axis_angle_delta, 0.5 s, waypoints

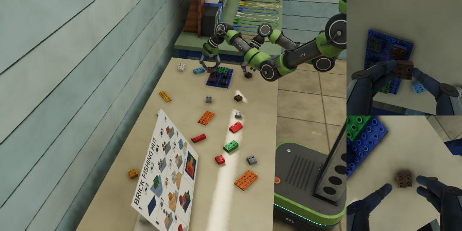R 496 -119 788, 0 0 -100, -40 -92 0, 45, tips 0 -32 146, 12 31 146, -12 31 146. L 678 26 828, -4 0 -100, 90 44 -4, 26, tips 0 21 144, 12 -21 146, -12 -22 146. Base. Camera 88 1280 1724, 42 -61 -67, -84 -54 -4

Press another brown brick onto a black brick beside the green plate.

right position: 0.0 0.0 0.0; gripper: 4.5; thumb: 0.0 0.0 0.0; index: 0.0 0.0 0.0; middle: 0.0 0.0 0.0
left position: -0.9 -5.0 -2.9; rotation: -0.11 0.02 -0.99 12.0; gripper: 1.1; thumb: 0.0 -2.0 -0.8; index: 0.0 1.8 -0.6; middle: 0.0 1.7 -0.6
base: 0.0 0.0 0.0
